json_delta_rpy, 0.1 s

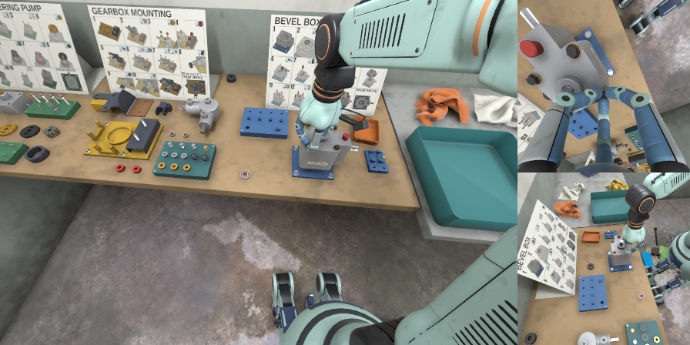R 403 71 142, 0 1 -100, -39 92 1, 6, tips 0 -11 146, 10 6 146, -10 6 146. Camera 48 209 560, 53 0 -85, 0 -100 0

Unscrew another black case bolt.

{"arm": {"rotation": {"roll": -0.3, "pitch": 0.1, "yaw": 12.9}, "grip": 0.00}}
